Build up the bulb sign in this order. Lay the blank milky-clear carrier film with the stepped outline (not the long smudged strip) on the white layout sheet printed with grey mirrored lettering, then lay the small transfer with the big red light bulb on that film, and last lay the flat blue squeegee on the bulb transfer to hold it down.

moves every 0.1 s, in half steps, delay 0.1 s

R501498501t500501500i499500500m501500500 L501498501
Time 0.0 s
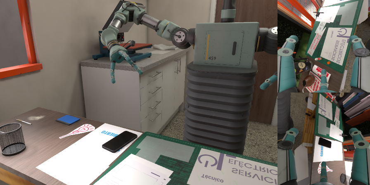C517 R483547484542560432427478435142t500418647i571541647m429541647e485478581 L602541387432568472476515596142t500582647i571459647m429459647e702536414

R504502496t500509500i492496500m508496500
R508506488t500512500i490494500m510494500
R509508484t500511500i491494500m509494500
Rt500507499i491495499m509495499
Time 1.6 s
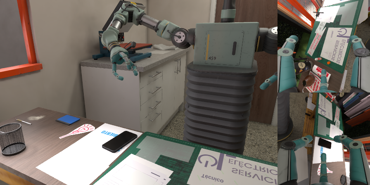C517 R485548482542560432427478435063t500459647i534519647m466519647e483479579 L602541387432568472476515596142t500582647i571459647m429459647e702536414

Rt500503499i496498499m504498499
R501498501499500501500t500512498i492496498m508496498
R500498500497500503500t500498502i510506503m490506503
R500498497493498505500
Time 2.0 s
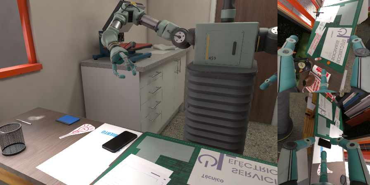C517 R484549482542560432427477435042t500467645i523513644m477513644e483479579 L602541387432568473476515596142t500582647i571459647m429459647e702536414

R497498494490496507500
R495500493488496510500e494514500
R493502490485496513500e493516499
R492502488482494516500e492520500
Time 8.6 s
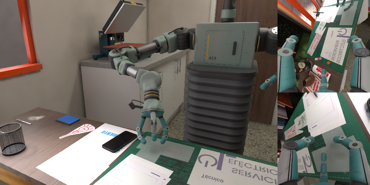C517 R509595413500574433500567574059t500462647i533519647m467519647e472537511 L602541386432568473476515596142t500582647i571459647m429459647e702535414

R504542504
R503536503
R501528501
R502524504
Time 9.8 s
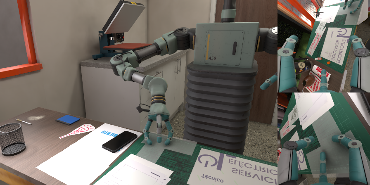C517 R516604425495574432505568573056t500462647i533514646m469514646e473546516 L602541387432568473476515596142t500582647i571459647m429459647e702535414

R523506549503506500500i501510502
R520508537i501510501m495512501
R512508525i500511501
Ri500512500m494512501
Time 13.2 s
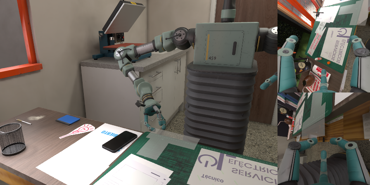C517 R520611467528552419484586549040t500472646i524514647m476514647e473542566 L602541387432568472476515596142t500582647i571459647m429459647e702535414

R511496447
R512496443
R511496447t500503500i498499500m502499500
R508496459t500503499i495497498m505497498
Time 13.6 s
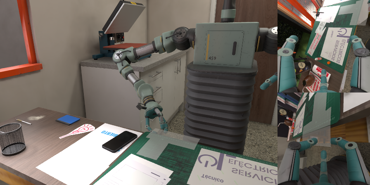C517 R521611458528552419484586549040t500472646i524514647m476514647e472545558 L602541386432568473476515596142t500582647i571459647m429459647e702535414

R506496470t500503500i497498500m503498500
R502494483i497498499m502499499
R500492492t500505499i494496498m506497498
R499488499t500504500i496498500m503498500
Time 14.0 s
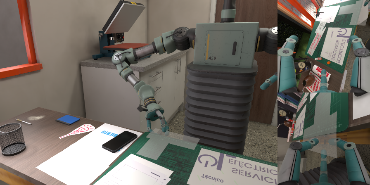C517 R522610452528552419483586549031t500476646i520512646m480512646e471546552 L602541386432568473476515596142t500582647i571459647m429459647e702535414

R499486499t500504500m502499501
R499482499t500503501i498499502m501499502
R497482497t500504501i497498501m503499501
R497482500t500504500i496497500m504498500
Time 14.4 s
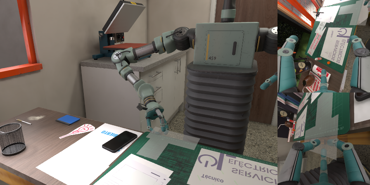C517 R521608452528552419483586549023t500481646i516509647m483510647e471545551 L602541387432568472476515596142t500582647i571459647m429459647e702535414

R497482500t500505500i495497500m505497500
Rt500505500i495497500m504497500
R500488500t500505500i495497500m504497500
R500478500t500505500i495497500m505497500
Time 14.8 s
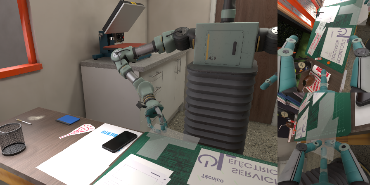C517 R521606452528552419483586549011t500487647i511506647m488507647e470543551 L602541386432568473476515596142t500582647i571459647m429459647e702535414

R501456496t500505500i495497500m505497500
R502430491t500505500i495497500m505497500
R508408483t500506499i494497499m505497499
R514394467t500507499i493496498m506497499
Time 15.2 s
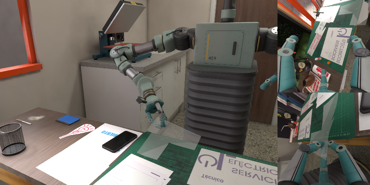C517 R521598450528552419483586549002t500491648i507504648m492504648e469539551 L602541387432568473476515596142t500582647i571459647m429459647e702535414

R521388451t500504499i496498498m507496499
R524388438t500502498m505497498
R524390435t500509496i489493494m509494494
R523398440t500514493i483490490m515491490
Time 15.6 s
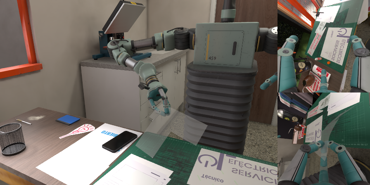C517 R524579442528552419483586549001t500491648i506504649m493504649e466529544 L602541386432568472476515596142t500582647i571459647m429459647e702535414

R523406445t500518491i480487487m519489487
R519420455t500517491i480487486
R514434464
R508460480
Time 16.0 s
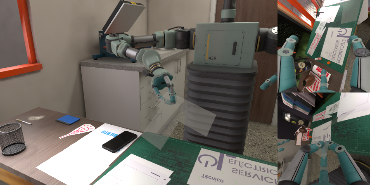C517 R528563432528552419483585549000t500492648i506505649m494504648e465520532 L602541386432568473476515596142t500582647i571459647m429459647e702535414

R505480491
hold
hold
hold
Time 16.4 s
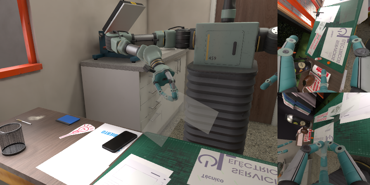C517 R528560430528552419483585549000t500492648i506505649m494504648e466516529 L602541386432568473476515596142t500582647i571459647m429459647e702535414

hold
hold
hold
hold
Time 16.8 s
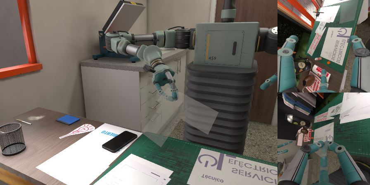C517 R528560430528552419483586549000t500492648i506505649m494504648e466517529 L602541386432568473476515596142t500582647i571459647m429459647e702535414

hold
hold
hold
hold
R512494487500498500500
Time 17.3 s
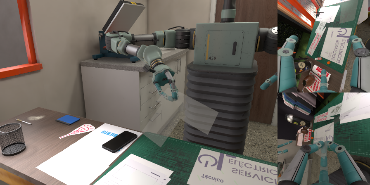C517 R528560430528552419483586549000t500492648i506505649m494504648e466517529 L602541386432568473476515596142t500582647i571459647m429459647e702535414

R526492469500496500500
R546488447
R558490431499496501500
R570490418500494500500
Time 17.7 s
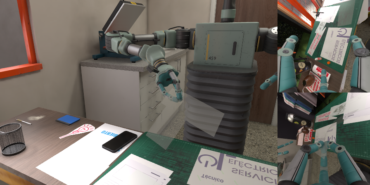C517 R533559424530552420482586549000t500492648i506505649m494504648e466516522 L602541387432568472476515596142t500582647i571459647m429459647e702535414

R576494412500494500500
R578496409500494500500
R578504409497494500500
R578514409497494500500
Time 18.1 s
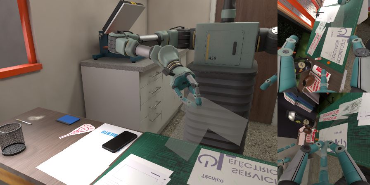C517 R546558408533552421480585548000t500492648i506505649m494504648e473516501 L602541386432568473476515596142t500582647i571459647m429459647e702535414

R574526413499494499500
R565546427500494500500
R549562444500494500500
R528568466500494500500
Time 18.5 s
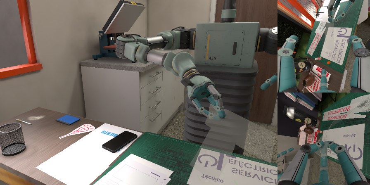C517 R559564392536552422479586547000t500492648i506505649m494504648e483519483 L602541386432568473476515596142t500582647i571459647m429459647e702535414

R514564485
R506558503e511560500
R508560518500498500500
R513566533503498503500
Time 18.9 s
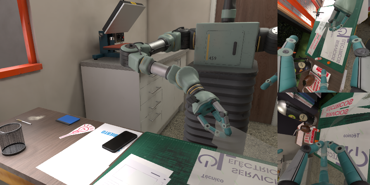C517 R562576389538552423478585547000t500492648i506505649m494504648e488528479 L602541386432568473476515596142t500582647i571459647m429459647e702535414

R517574546507500504500
R521578552510500507500
R519578547512500505500
R513572536510500504500
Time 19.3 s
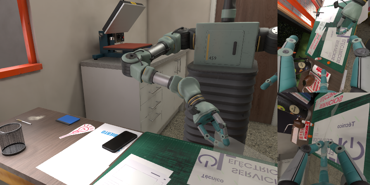C517 R565590396537556426475583550000t500492648i506505649m494504648e489539481 L602541386432568473476515596142t500582647i571459647m429459647e702535414

R510564525509500505500
R505548515507500504500
R503534511506500503500t500516491m518489487
R499518507507500504500t500511493i486490490m512492490
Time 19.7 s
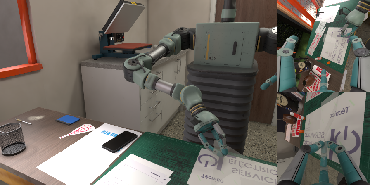C517 R567601400535561429473579555000t500492648i506505649m494504648e491545481 L602541386432568473476515596142t500582647i571459647m429459647e702535414

R499506507512500505500t500505496i494495495m505496495
R497494506513500507500t500492499i508503498m493503499
R497492506514500508500t500499499i503500498m498500499
R498492509514500508500t500491500i511505499m491505500
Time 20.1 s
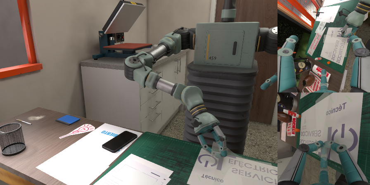C517 R567603401533567433471575560004t500489647i508505646m492505646e492542479 L602541386432568473476515596142t500582647i571459647m429459647e702535414

R499492507514500508500t500496500i505502500m496502500
R496494507514500508500t500490500i509505500m490505500
R496494507514500508500t500497500i503502501m496502501
R498494509516500506500t500492500i507504501m492505501
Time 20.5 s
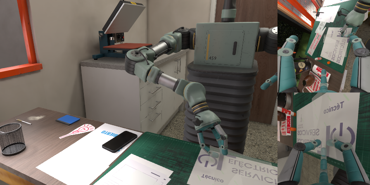C517 R566602402530574439467568566022t500481647i516509646m484509646e493535475 L602541386432568473476515596142t500582647i571459647m429459647e702535414

R498492509516500506500t500497500i504502500m497502500
R496494507514500508500t500493500i507504500m494504500
R496492507514500508500t500497500i503502500m497502500
R498494509514500508500t500493500i506503500m494504500e519470479
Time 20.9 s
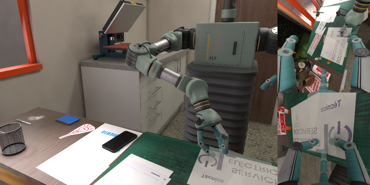C517 R566602404526580447464560572035t500474647i522513647m478513647e496527471 L602541386432568473476515596142t500582647i571459647m429459647e702535414

R496492510514500508500t500497500i503502500m497502500
R496494510514500508500t500494500i506503500m494503500
R495494509514500508500t500497500i503502500m497502500
R496496507516500506500t500494500i505503500m494503500
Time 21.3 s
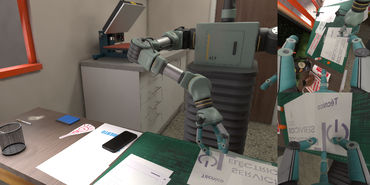C517 R565601405523586454462551577047t500468647i527516647m473516647e498522468 L602541386432568473476515596142t500582647i571459647m429459647e702535414

R498496509516500506500t500497500i503502500m497502500
R498496509514500508500t500494500i505503500m495503500
R498494509514500508500t500497500i503502500m497501500
R498496509514500508500t500494500i505503500m495503500
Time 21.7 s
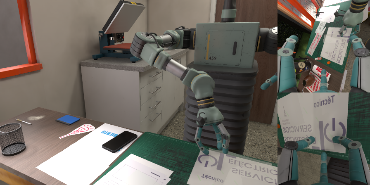C517 R565601406519591462460542581058t500463647i532518647m468519647e502516465 L602541386432568473476515596142t500582647i571459647m429459647e702535414

R496496510513500507500
R496496507509500505500
R497496506
hold
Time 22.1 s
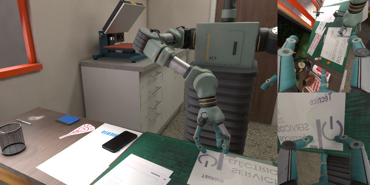C517 R564601407515594469458534584067t500458647i536521647m464521647e505512463 L602541386432568473476515596142t500582647i571459647m429459647e702535414

hold
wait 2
R492488517499504499500t500505500i496498500m504497500
R483476533496510499500t500512500i489494500m511494500
R466452545493516499500t500512500m511494500
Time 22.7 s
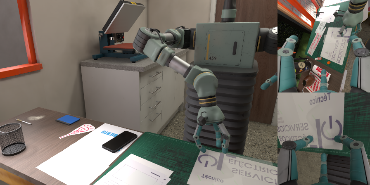C517 R563600409515594469459535585063t500461647i534520647m466520647e505512463 L602541386432568473476515596142t500582647i571459647m429459647e702535414

R452432546492518500500t500513500i489494500m511493500
R428422540492520500500t500503499i497498499m504498499
R411426535492520500500t500507498i492495497m509495497
R392442534492522500500t500501499i499499499m502499499
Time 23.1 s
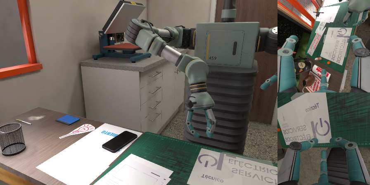C517 R554589416511592462469539587038t500473646i523514646m477513647e496504470 L602541386432568473476515596142t500582647i571459647m429459647e702535414

R385458536492520500500t500506499i494497498m506496498
R380472539492520500500t500508497i490495496m510494496
R379480540492520500500t500499501i501501501m499500501
R377488542492522500500t500501500i498498500m503498500
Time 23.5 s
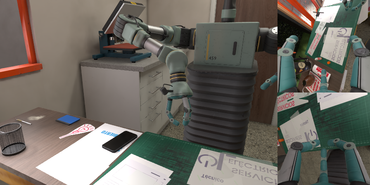C517 R534582422506590456480544588020t500481644i515509643m486508643e483498486 L602541386432568473476515596142t500582647i571459647m429459647e702535414

R377492545492522500500t500496502i504502503m494503503
R377496545492522500500t500501500i499499500m501499500
R379498543492520500500t500498502i503502502m496503502
R380502545492520500500t500499501m497502501
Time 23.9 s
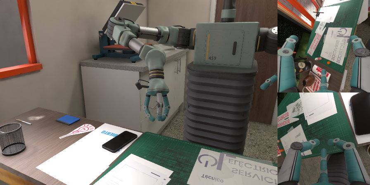C517 R512581429500587451492549587025t500478646i518510645m483509646e472500506 L602541386432568473476515596142t500582647i571459647m429459647e702535414

R379504546490520502500i502501501
R379506546489522500500
R379508546489522500500
R382510546492522500500e488538592
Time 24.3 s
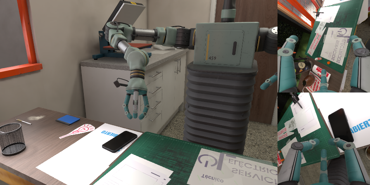C517 R490582437493584446503554584030t500477647i520511646m480511647e467505525 L602541386432568473476515596142t500582647i571459647m429459647e702535414

R382510546492520500500e494534587
R382512546492520500500
R380514547492522500500
R383518547492522500500
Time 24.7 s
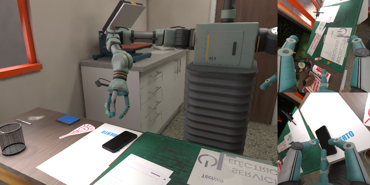C517 R468584444487581443513558580030t500477647i520511646m480512647e465511542 L602541387432568473476515596142t500582647i571459647m429459647e702536414

R383522547490522502500
R384526546490520502500
R387530546490520502500
R401534539492520500500
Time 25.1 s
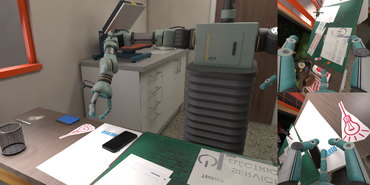C517 R447588453479578441523562575030t500477647i520511646m480512647e466515551 L602541387432568473476515596142t500582647i571459647m429459647e702536414

R417536535492520500500
R439532525492516500500
R458526519494514500500
R479516511
